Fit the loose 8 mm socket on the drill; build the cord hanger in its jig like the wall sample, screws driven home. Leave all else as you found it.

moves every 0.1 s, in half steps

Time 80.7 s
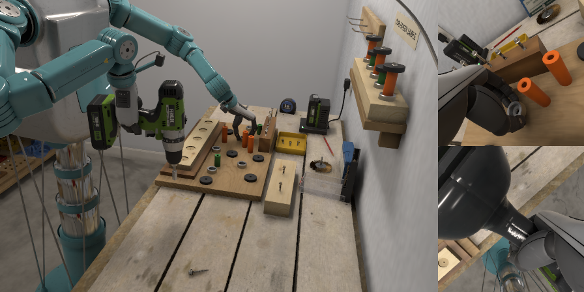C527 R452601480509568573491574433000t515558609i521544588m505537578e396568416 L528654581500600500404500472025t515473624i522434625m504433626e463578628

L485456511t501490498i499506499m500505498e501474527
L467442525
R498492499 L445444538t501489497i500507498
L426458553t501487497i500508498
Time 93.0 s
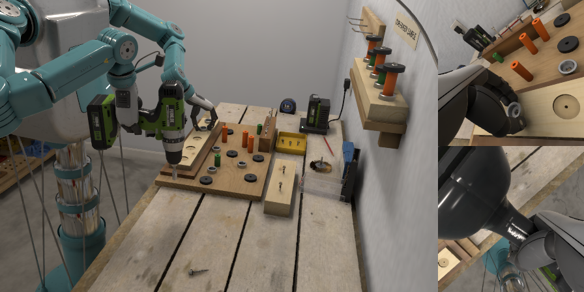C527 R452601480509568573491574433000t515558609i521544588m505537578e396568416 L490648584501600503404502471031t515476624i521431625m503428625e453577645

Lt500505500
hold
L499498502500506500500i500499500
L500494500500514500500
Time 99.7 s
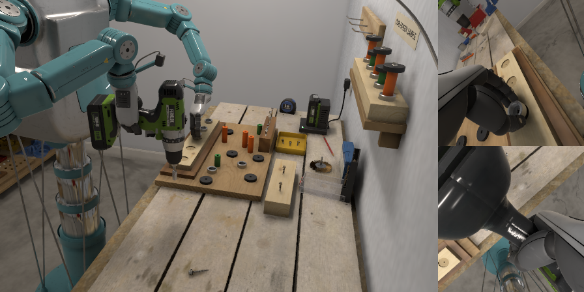C527 R452601480509568573491574433000t515558609i521544588m505537578e396568416 L484645567501600498510501599025t515473624i521433625m504433625e460560645

L499514502
L499510502
L499508502
hold
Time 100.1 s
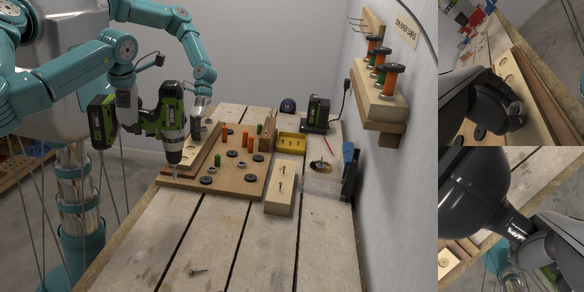C527 R451601480509568573491574433000t515558609i521544588m505537578e396568416 L484648567501600498510501599025t515473624i521433625m504433625e460562644

hold
Lt500489497i500508498m500505498
Lt500496499i500503499m500502499
Lt500501500i500499500m500499500
Lt500501500i500499500
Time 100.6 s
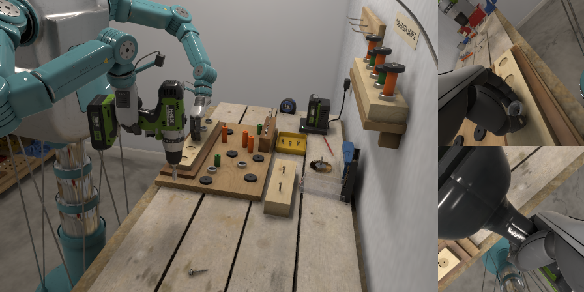C527 R451601480509568573491574433000t515558609i521544588m505537578e396568416 L484648566501600499510501599027t515474624i521432625m504432625e460562644

Lt500502500i500498500m500498500
Lt500503500i500498500m500498500
Lt500507500i500494500m500494500
Lt500510500i500494500m500494500
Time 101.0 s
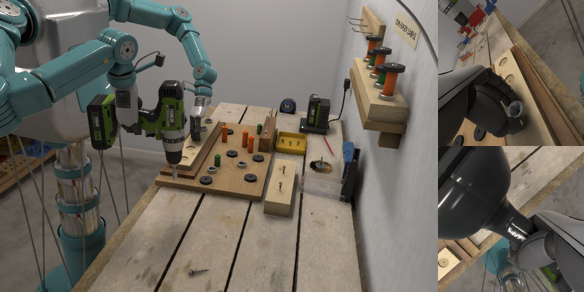C527 R452601480509568573491574433000t515558609i521544588m505537578e396568416 L484648566501600499510501599034t515477624i521427625m504428625e460562644

Lt500510501
Lt500508501
L499500502t500506501
L499488502500498500500
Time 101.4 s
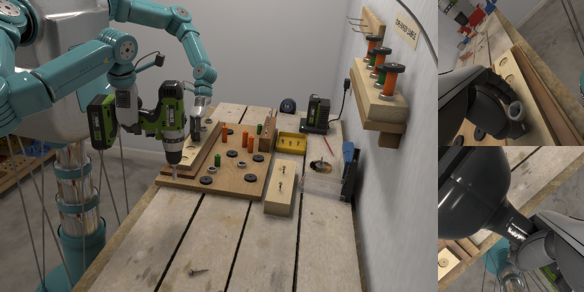C527 R452601480509568573491574433000t515558609i521544588m505537578e396568416 L484647566501600499510501600045t515485625i521424625m504425625e460562644

L504474498500494500500
L520460482500490500500t500498500
L538458466500486500500t500496500e523472478
L556472448500482500500
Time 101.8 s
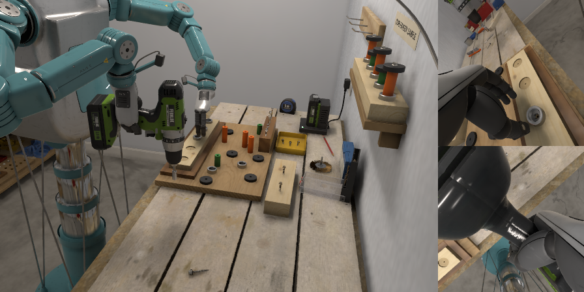C527 R451601480509568573491574433000t515558609i521544588m505537578e396568416 L490640562501600499502501600044t515484625i521424625m504425625e463558643

L571490436500480500500
L576500430500480500500
L578504430500480500500
L578506430500478500500
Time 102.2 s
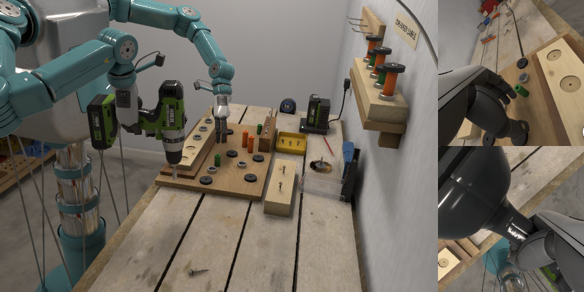C527 R452601480509568573491574433000t515558609i521544588m505537578e396568416 L506640547500600499487501599043t515483625i521424625m504425625e470559628

L577506431500478500500e522512410
L569504438500480500500
L559502447501484498500
L542504462501488498500
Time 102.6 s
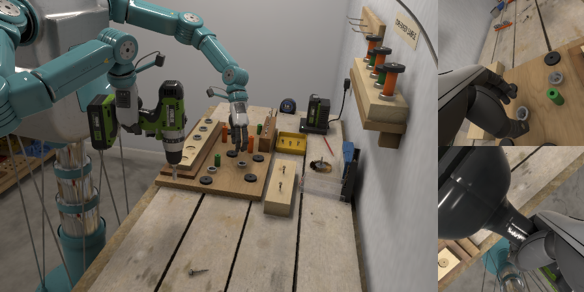C527 R452601480509568573491574433000t515558609i521544588m505537578e396568416 L519641534499600500474500597043t515483625i521424625m504425625e474563610

L529502474500492497500
L515502489
hold
L499500502500500500500
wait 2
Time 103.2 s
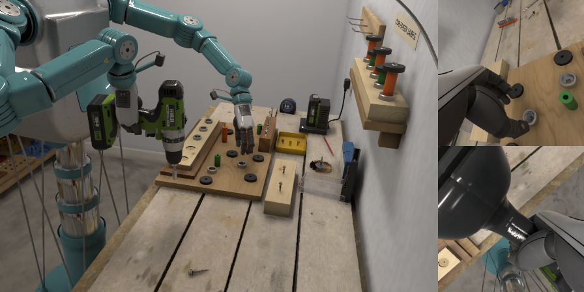C527 R452601480509568573491574433000t515558609i521544588m505537578e396568416 L522641532500600500471500596043t515483625i521424625m504425625e474564604

L500506500
L502516501
L500530500
L500540500
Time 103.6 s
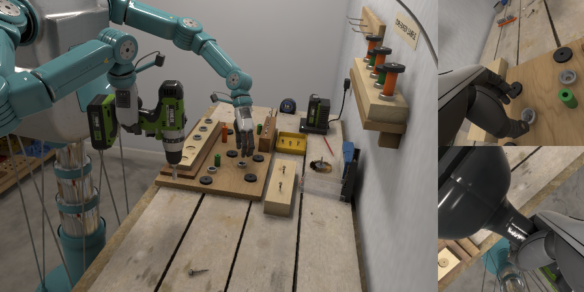C527 R452601480509568573491574433000t515558609i521544588m505537578e396568416 L523645532500600500471500596043t515483625i521424625m504425625e473567603

L500544500
L499544502
L499534502
L499522502
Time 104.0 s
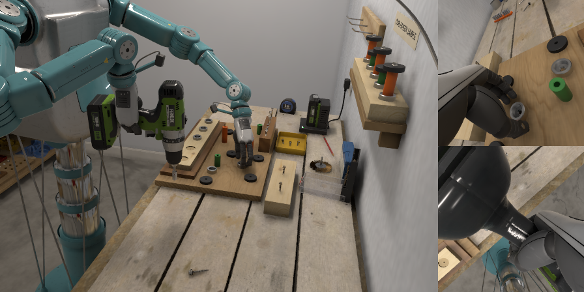C527 R452601480509568573491574433000t515558609i521544588m505537578e396568416 L523654532500600500472500596043t515483625i521424625m504425625e470574598

L500510500
hold
hold
hold
Lt500493500i500505500m500506500
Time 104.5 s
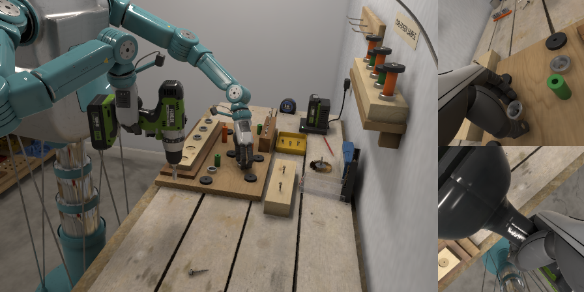C527 R452601480509568573491574433000t515558609i521544588m505537578e396568416 L523655532500600500472500596043t515482625i521425625m504425625e470575597

Lt500488500i500511500m500511500
Lt500496499i500502500m500501500
Lt501491498i500506499m500503499
Lt500497499i500502499m500502499
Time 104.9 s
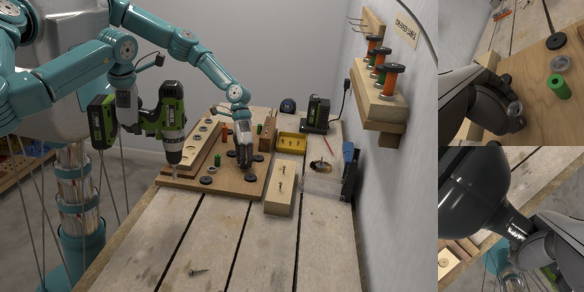C527 R452601480509568573491574433000t515558609i521544588m505537578e396568416 L523655532500600500472500596027t516473624i521431625m504431625e470575597

Lt500491498i500507499m500505499
Lt501486497i499509498m500506499
Lt501484496i499510498
L497492500
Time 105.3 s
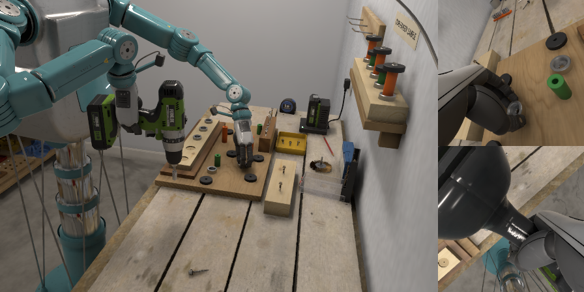C527 R452601480509568573491574433000t515558609i521544588m505537578e396568416 L523655532500600500472500596025t515472624i521433625m503432625e470575597

L497478500m501506498
L487460500e517460532
L470444499
L443446497
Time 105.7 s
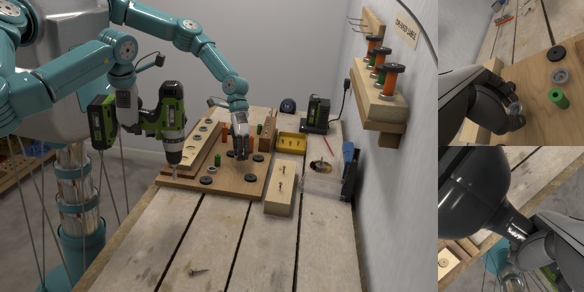C527 R452601480509568573491574433000t515558609i521544588m505537578e396568416 L519646531500600500471500596025t515472624i521433625m504432625e473567603

L417460494500500500500
L400474493
L395482492e508444519
L394486493e500480526
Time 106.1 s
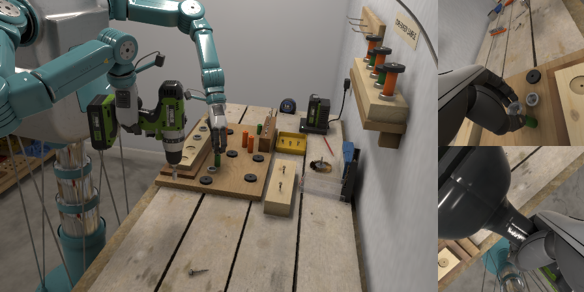C527 R452601480509568573491574433000t515558609i521544588m505537578e396568416 L501641530501600500472500596025t515472624i521433625m504432625e476553610

L393486492
L398488491
L410494493
L430502494
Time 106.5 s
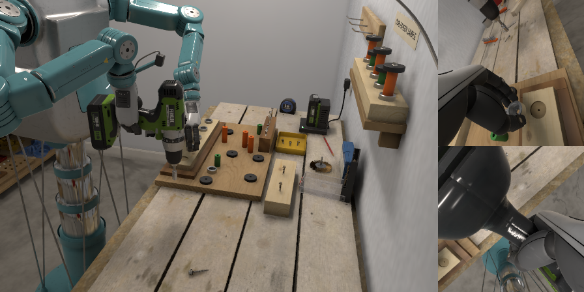C527 R451601480509568573491574433000t515558609i521544588m505537578e396568416 L479639528501600500471500596025t515472624i521433625m504432625e474558617

L454510496
L476514498
L490508500499500502500
hold
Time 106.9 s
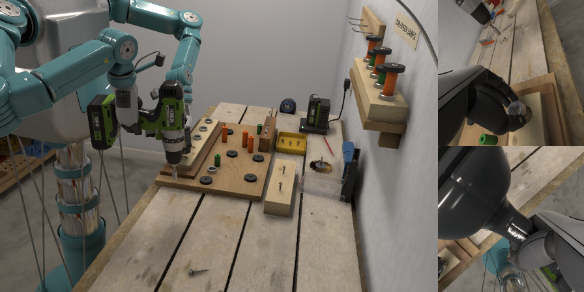C527 R452601480509568573491574433000t515558609i521544588m505537578e396568416 L474641528500600500471500596025t515472624i521433625m504432625e473563617

hold
L502508501498500499500
L502518501498500496500
L499522502
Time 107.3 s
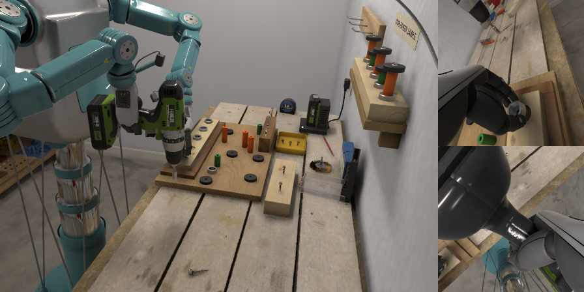C527 R452601480509568573491574433000t515558609i521544588m505537578e396568416 L475644528501600499471501596025t515472624i521433625m504432625e472564617

L497520500
L498516499
L500512500
L500510503
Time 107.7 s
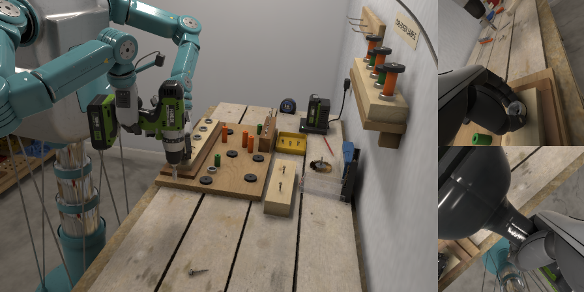C527 R452601480509568573491574433000t515558609i521544588m505537578e396568416 L475647527501600499471501596025t515472624i521433625m504432625e471567617

L499508502
L499506502
hold
L499502502
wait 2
Lt500493498i500505499m500503499
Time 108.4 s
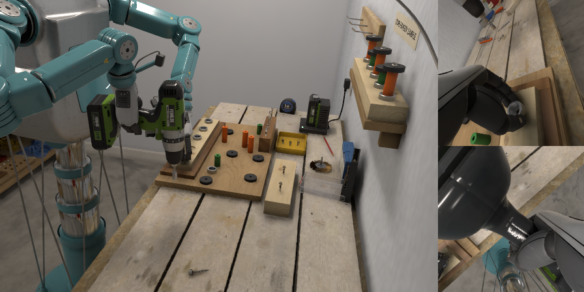C527 R452601480509568573491574433000t515558609i521544588m505537578e396568416 L475648528501600499471501596025t515472624i521433625m504432625e471568617

Lt500501500i500501500m500501500
Li500499500m500499500
Lt500502500i500498500m500498500
Lt500502500i500498500m500498500
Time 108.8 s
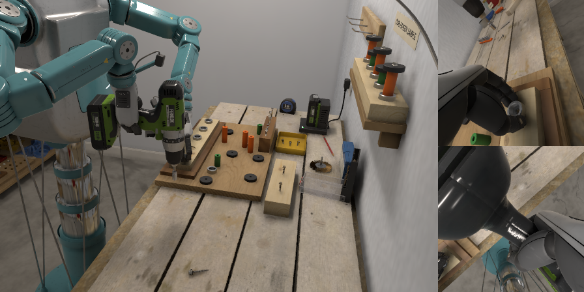C527 R452601480509568573491574433000t515558609i521544588m505537578e396568416 L475648527502600499471501596027t515474624i521432626m504431626e471568617

Lt500503500i500497500m500497500
Lt500509501i500493500m500494500
Lt500511501i500492500
Lt500511501
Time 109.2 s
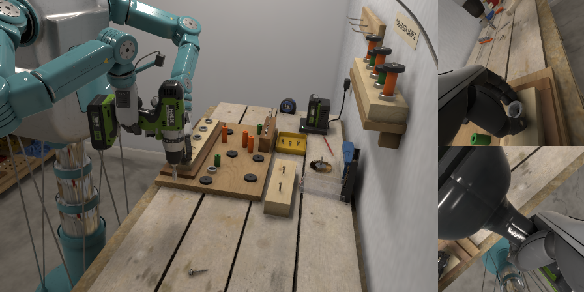C527 R452601480509568573491574433000t515558609i521544588m505537578e396568416 L475648527502600499471501596036t515477624i521426626m504426626e471568617

Lt500509500i500499500
hold
hold
L500498503i500501500
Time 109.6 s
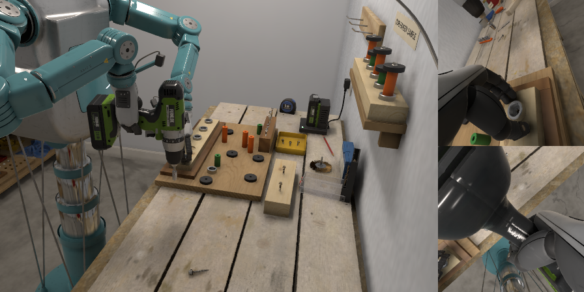C527 R452601480509568573491574433000t515558609i521544588m505537578e396568416 L475648527501600499471501596046t515485624i521423626m504424626e471568617

L503488503500498500500t500502500
L515476497500496500500t500499500
L533468491499494502500t500496500e512468489
L554466485500492500500e515460479
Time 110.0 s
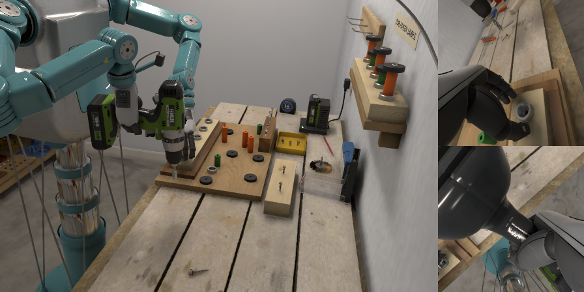C527 R452601480509568573491574433000t515558609i521544588m505537578e396568416 L477645527501600499469501595047t515486624i521424626m504424626e472564616

L572472482502488501500t500497500e515462469
L577480478502488501500e513470462
L572490482500490500500e509478464
L553500486500492500500
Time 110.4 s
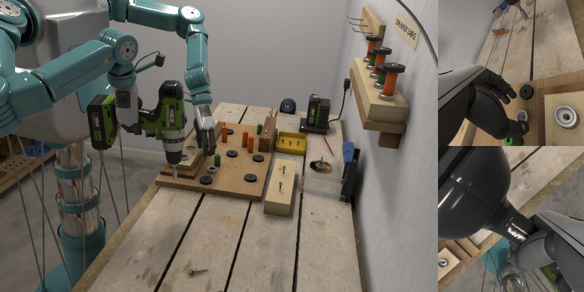C527 R452601480509568573491574433000t515558609i521544588m505537578e396568416 L493640523500600500462500592044t515483624i521424626m504424626e475557609

L531510494
L513512497500498500500
hold
L500500500
